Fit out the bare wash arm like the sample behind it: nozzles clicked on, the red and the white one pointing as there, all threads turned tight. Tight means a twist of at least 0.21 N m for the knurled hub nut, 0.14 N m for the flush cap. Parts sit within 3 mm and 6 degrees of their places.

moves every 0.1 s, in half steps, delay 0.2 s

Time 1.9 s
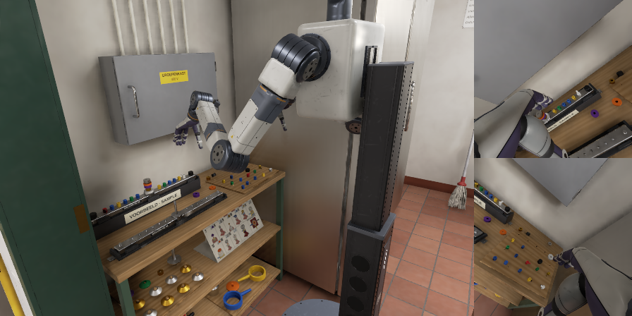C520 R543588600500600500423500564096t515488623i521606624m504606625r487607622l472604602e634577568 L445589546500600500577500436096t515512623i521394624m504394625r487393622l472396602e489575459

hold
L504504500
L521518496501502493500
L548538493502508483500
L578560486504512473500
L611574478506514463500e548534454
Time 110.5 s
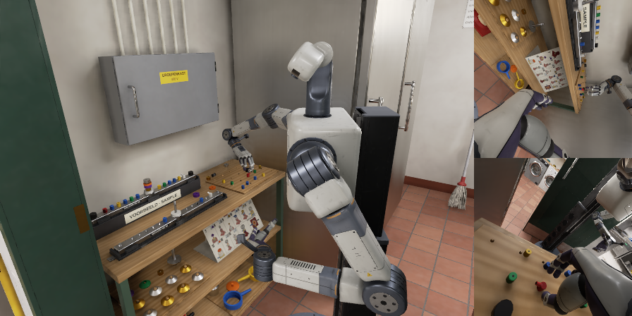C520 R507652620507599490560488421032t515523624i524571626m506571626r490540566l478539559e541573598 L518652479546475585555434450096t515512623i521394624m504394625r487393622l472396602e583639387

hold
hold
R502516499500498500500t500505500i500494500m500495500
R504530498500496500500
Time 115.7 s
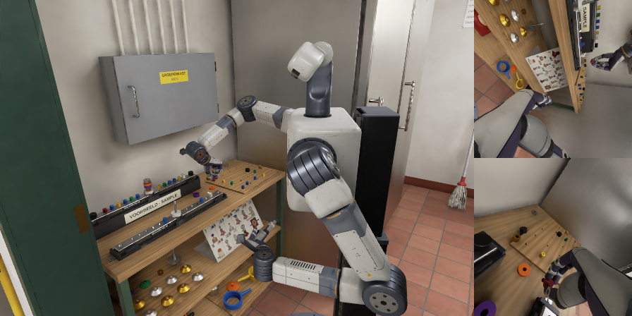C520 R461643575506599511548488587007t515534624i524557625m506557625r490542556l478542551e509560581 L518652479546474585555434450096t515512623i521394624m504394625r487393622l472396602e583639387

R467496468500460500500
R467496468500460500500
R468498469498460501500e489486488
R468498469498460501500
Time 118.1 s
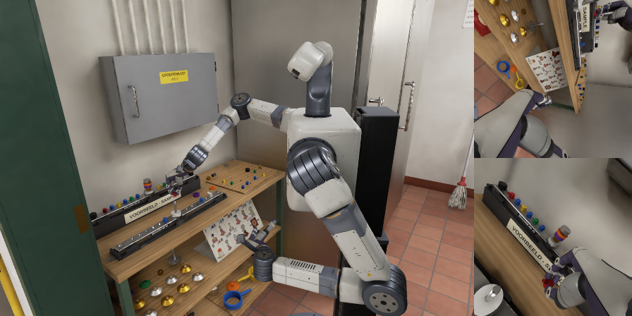C520 R421641535489599505407488534007t514534624i524557625m506557625r490543556l478542551e502556575 L518652479546474585555434450096t515512623i521394624m504394625r487393622l472396602e583639387

R468502469500460500500
R466502470498460501500
R466502470498460501500e487508489
R468504469500460500500e487514489
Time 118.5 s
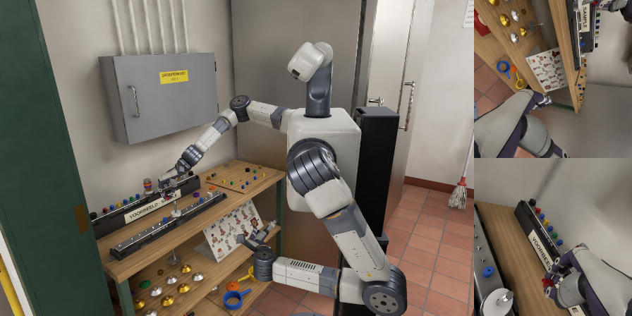C520 R414642528488599501401488506007t514534624i524557625m506557625r490543556l478542551e501558573 L518652479546474585555434450096t515512623i521394624m504394625r487393622l472396602e583639387

R467504468500460500500e480506479
R468506469500460500500e478504475
R468502469500460500500e476502472
R474502475500468500500e480502474
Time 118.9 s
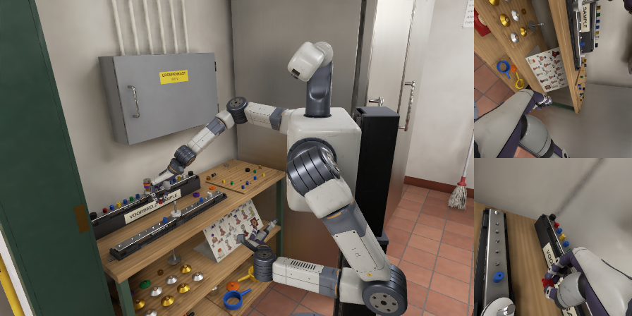C520 R407643521489599497403488477007t514534624i524557625m506557625r490543556l478542551e497559569 L518652479546474585555434450096t515512623i521394624m504394625r487393622l472396602e583639387

R484500486499482503500e487502484
R493500495499492503500
hold
hold
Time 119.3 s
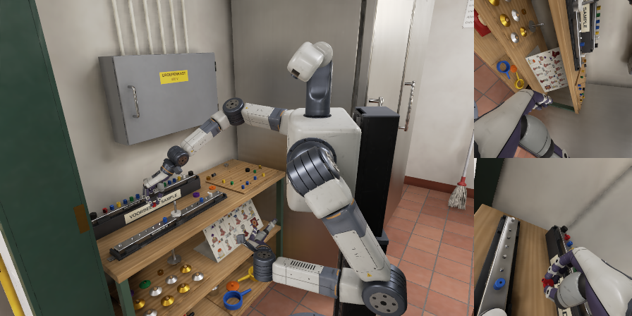C520 R404643518488599495408487463007t514534624i524557625m506557625r490543556l478542551e494560566 L518652478546474585555434450096t515512623i521394624m504394625r487393622l472396602e583639387

hold
hold
B500500505
B500500518
B500500535
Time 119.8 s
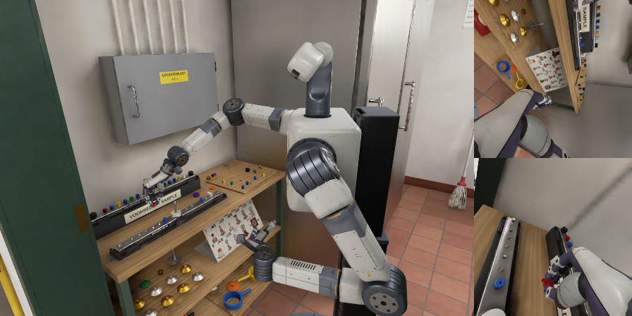C520 R403643518488599495408487462007t514534624i524557625m506557625r490543556l478542551e494560565 L518652478546474585556434450096t515512623i521394624m504394625r487393622l472396602e583639387

R499500498502500499500 B500500550
B500500558
B500500559
B500500551
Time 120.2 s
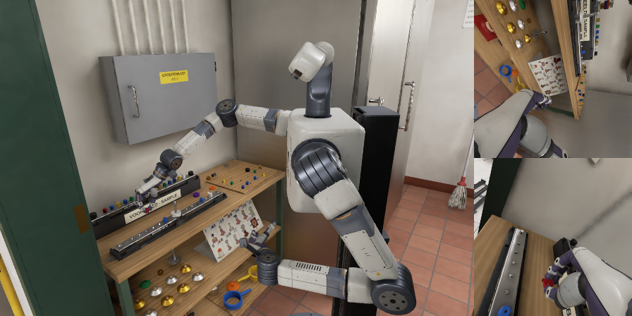C520 R398643498489599494413488452007t514534624i524557625m506557625r490543556l478542551e480560554 L516652472536475590561434457096t515512623i521394624m504394625r487393622l472396602e593639389

B500500536
R501500502 B500500518
hold
hold
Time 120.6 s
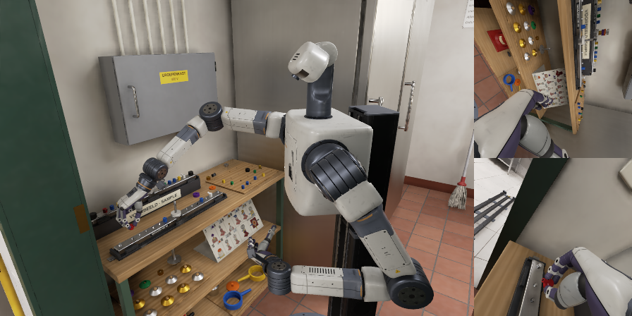C520 R393643474490599493421488440007t514534624i524557625m506557625r490543556l478542551e469560543 L514652465523474594566434465096t515512623i521394624m504394625r487393622l472396602e600639393

hold
hold
hold
R500514500
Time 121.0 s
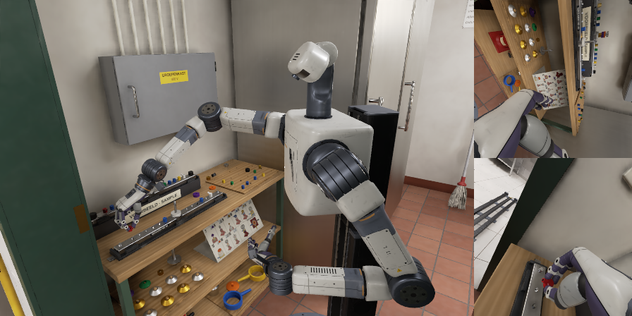C520 R394643474490599493421488440007t514534624i524557625m506557625r490543556l478542551e469560543 L514652465523474594566434465096t515512623i521394624m504394625r487393622l472396602e600639392

R501526502
R501522502
hold
hold
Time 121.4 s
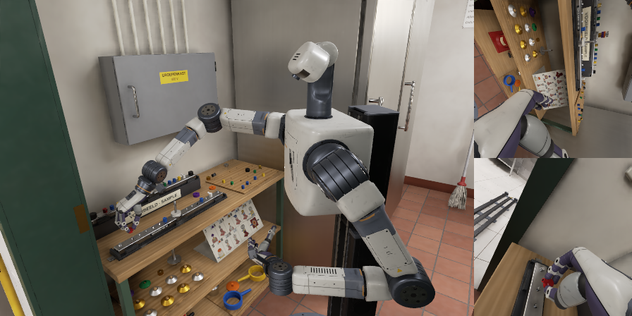C520 R394646474490599493421488440007t514534624i524557625m506557625r490543556l478542551e469562543 L514652465523474594566434465096t515512623i521394624m504394625r487393622l472396602e600639392

hold
hold
R502514499499502498500t502516494i499492497m500493497e498518501
R503526496t503519493i498490497m499491496e500532504
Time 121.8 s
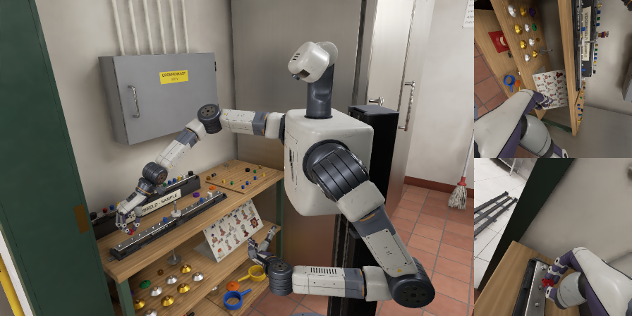C520 R394647474490599493421488440007t514534624i524557625m506557625r490543556l478542551e469562543 L514652465523474594566434465096t515512623i521394624m504394625r487393622l472396602e600639392

R504528498500504500500t503520493e499530503
R501516502501504502500
R501510502500504500500i498489496
R501508502
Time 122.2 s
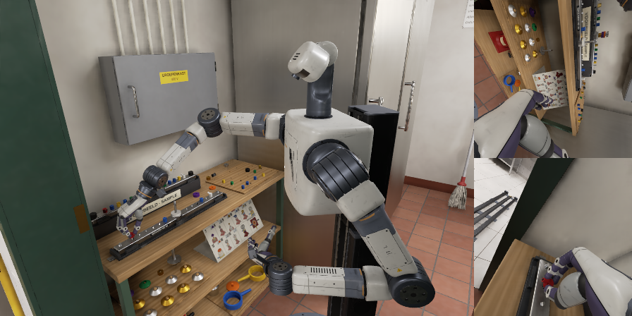C520 R394651474490599493420488442006t515535624i524557626m505557625r490543556l478542551e469567543 L514652465523474594566434466096t515512623i521394624m504394625r487393622l472396602e600639392

R500508500500500500500
R500508500
hold
hold
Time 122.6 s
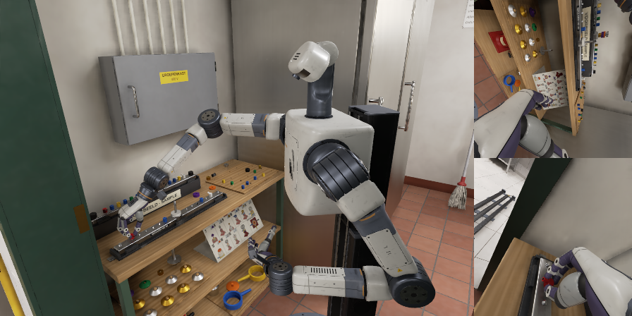C520 R394651474490599493419488443006t515536624i525557626m505557625r490543556l478542551e469567543 L514652465523474594566434465096t515512623i521394624m504394625r487393622l472396602e600639392

R501508502500496500500
R500508500501492497500
R496510502505494493500
R495512498510498488500
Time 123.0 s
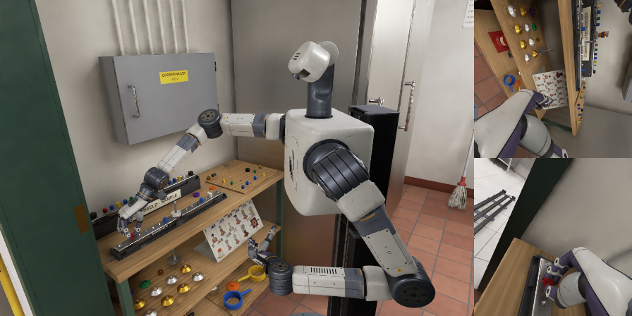C520 R394652474490599493420487441006t515536624i525557626m505557625r490543556l478542551e468567543 L514652465523474594566434465096t515512623i521394624m504394625r487393622l472396602e600639392

R494514497512498485500
R496516497510498485500
R501518502498500501500e503512505
R506520508487500518500e511508530 Le499502498
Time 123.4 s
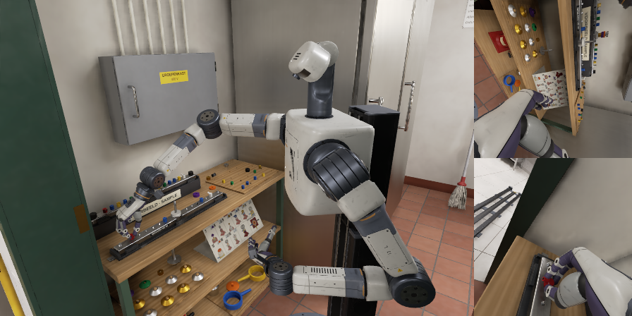C520 R394652474498600499421497439006t515536624i525556626m505557625r490543556l478542551e467568539 L514652465523474594567434465096t515512623i521394624m504394625r487393622l472396602e600639393

R510520511480500526500e521524550
R513522507479498525500t502518493i497488495e529558559
hold
R500520500503500494500
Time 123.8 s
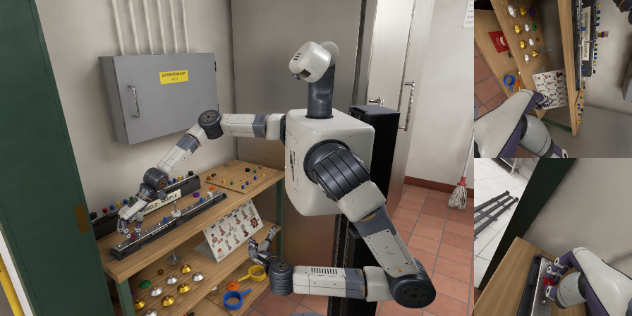C520 R394652474485598489422482440005t515536624i525556626m505557625r490543556l478542551e471572548 L514652465523474594567434465096t515512623i521394624m504394625r487393622l472396602e600639392

R494518497517500480500e471444441
R489516497521502475500e473460435 Le500498500
R489516497520500474500e479498452
R496516500506500490500e497518490 Le500504500
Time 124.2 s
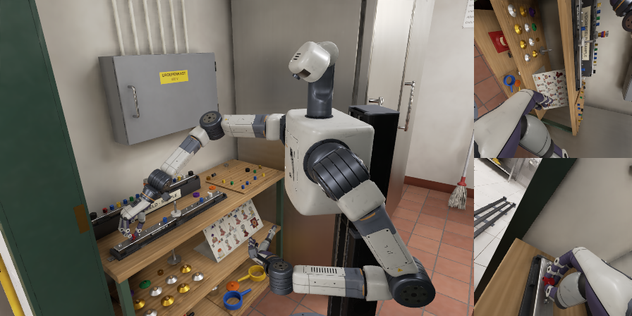C520 R394653474489599492421486440005t515536623i525556625m505556625r490543556l478542551e468566541 L515652465523474594567434465096t515512623i521394624m504394625r487393622l472396602e600639392

R503516505493498508500e510520524
R505510504490500512500e510518528
R504506503e507514517
R500502500498500501500
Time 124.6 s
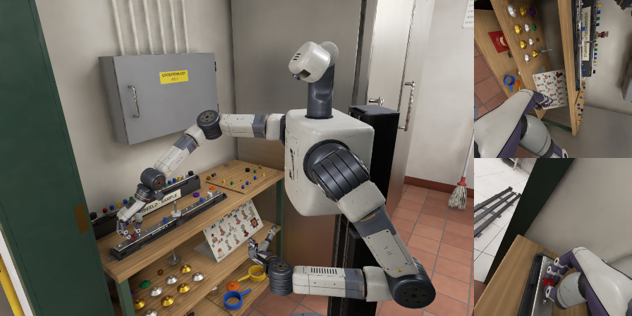C520 R394653474491599493421489440005t515536623i525556625m505556625r490543556l478542551e468569543 L514652465523475594567434466096t515512623i521394624m504394625r487393622l472396602e600639392

R500498500
hold
hold
Rt501514495i497490496m500494497
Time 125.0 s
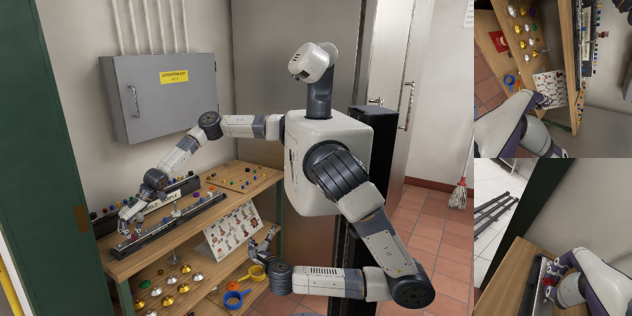C520 R394653474491599492421488440005t515536623i525556625m505556625r490543556l478542551e469569544 L514652465523474594566434465096t515512623i521394624m504394625r487393622l472396602e600640392

Rt500505499i499496499m500498499
R499500498t500499500i500501500m500501500
Rt500497500i500503500m500503500
Rt500496500i500505500m500505500
Rt500488500i501515499m500514500r500500503l500499503
Ri499513500m501512500r500500504
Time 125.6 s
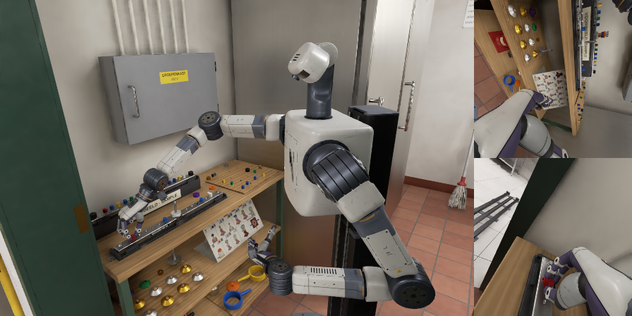C520 R394653474491599492421488440012t515532624i525559626m505560625r490543556l478542551e469569544 L514652465523474594566434465096t515512623i521394624m504394625r487393622l472396602e600640392

Rt500494501i499508500m501507500r500499504l501497504
Ri498501500r500498506l501498503
Rt500499501r500497504l501499503
Rt500498500r500498503
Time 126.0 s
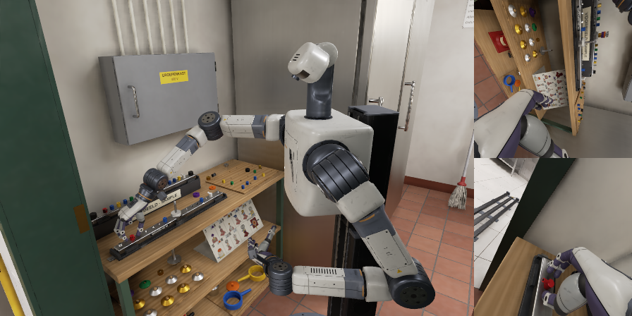C520 R394653474491599492421488440031t515524624i524571625m506571625r490542561l479539556e469569544 L514652465523474594566434465096t515512623i521394624m504394625r487393622l472396602e600640392

R500500500r500500502l500500502
R500496500r500500502
R500482500t500498500l500500502
R501466502
R514464513500510500500t501500500
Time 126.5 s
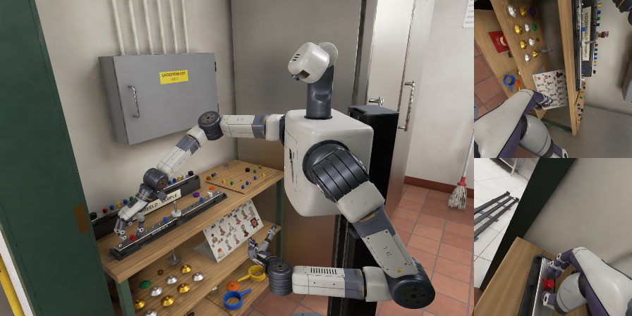C520 R394652474491599493421488440032t515523624i524571625m506571625r490540566l479539559e469569544 L514652465523474594566434465096t515512623i521394624m504394625r487393622l472396602e600640392

R530474527502522499500t500501500
R541480539500532500500
R544482545500538500500
R546482548500540500500
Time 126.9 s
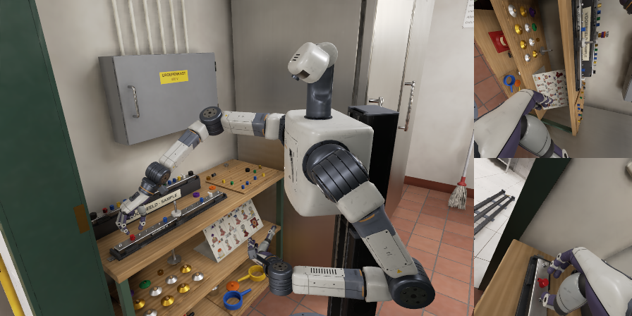C520 R399645479490599494414488451032t515523624i524571625m506571625r490540566l479539560e472564551 L514652465523474594566434465096t515512623i521394624m504394625r487393622l472396602e600640392

R547482547500540500500
R549484547500540500500
R547484547500540500500
R548484549500540500500
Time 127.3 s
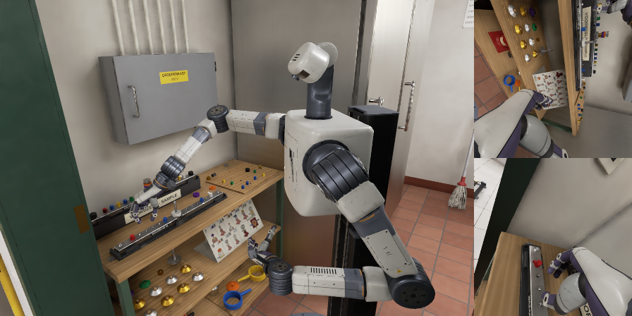C520 R408642488488599497404488474032t515523624i524571625m506571625r490540566l479539560e479566562 L514652465523474594566434465096t515512623i521394624m504394625r487393622l472396602e600640392

R548484549500540500500
R547484547502540499500
R547484547501540497500
R547486547501540497500e517488520
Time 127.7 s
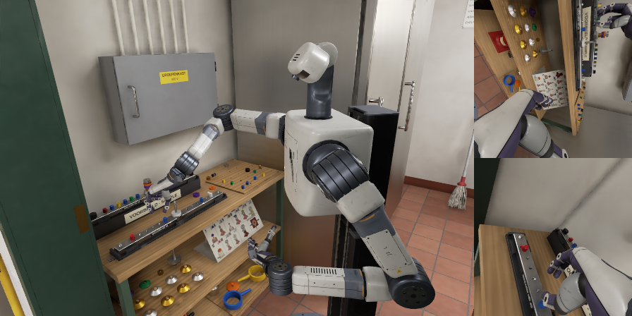C520 R418638498487599500401487502032t515523624i524571625m506571625r490540566l479539560e484566569 L514652465523474594566434465096t515512623i521394624m504394625r487393622l472396602e600640392

R547486547500538500500 Le501498502
R547490547500538500500e517496516
R548496549501540497500
R547498547501540497500
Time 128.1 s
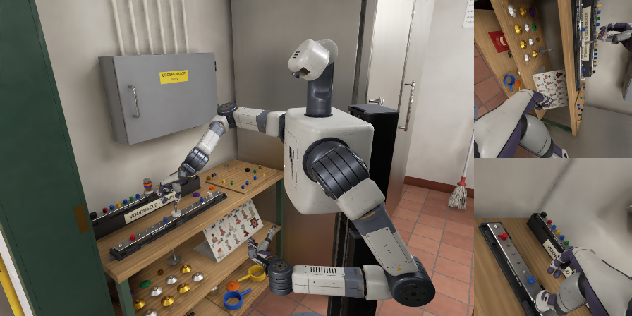C520 R427635508488599503405487530032t515523624i524571625m506571625r490540566l479539560e489565573 L514653465523475594566434466096t515512623i521394624m504394625r487393622l472396602e600639392

R547506547502540499500
R547510547502540499500
R547512550500540500500
R547514550499540498500
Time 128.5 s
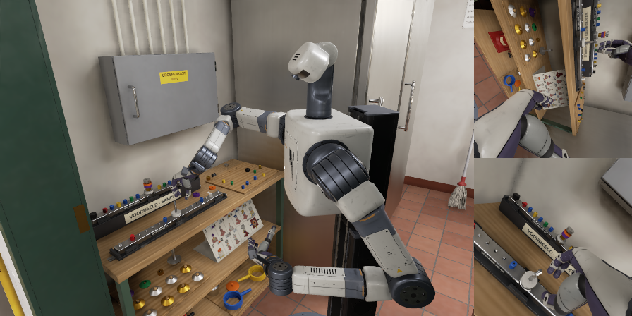C520 R437635518489599507418487556032t515523624i524571625m506571625r490540566l479539560e492566576 L514652465523474594566434465096t515512623i521394624m504394625r487393622l472396602e600639392

R548514549501540497500
R548514549502540499500
R547514547500540500500
R546512548500540500500
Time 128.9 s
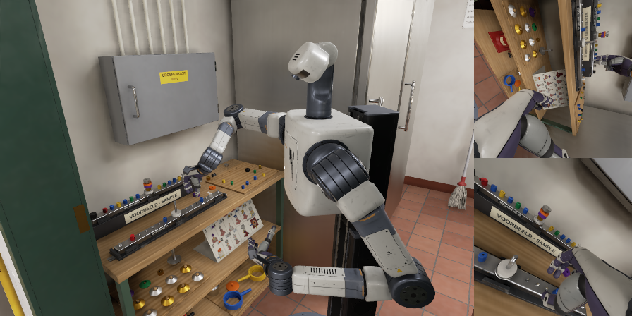C520 R447638529492599509437488577032t515523624i524571625m506571625r490540566l479539560e496569579 L514652465523474594566434465096t515512623i521394624m504394625r487393622l472396602e600639392

R548512549501540497500
R548512549502540499500
R547514550500540500500
R547514550500540500500
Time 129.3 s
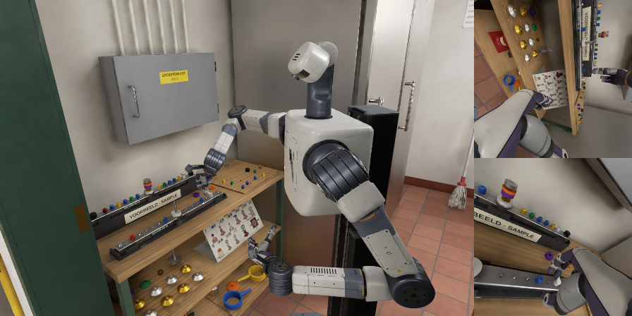C520 R457641539495599511462488592032t515523624i524571625m506571625r490540566l479539560e501571583 L514652465523474594566434466096t515512623i521394624m504394625r487393622l472396602e600639392

R547512550500540500500
R547512547502540499500
R547512547499540498500e534494518
R548512549499540498500e539494518
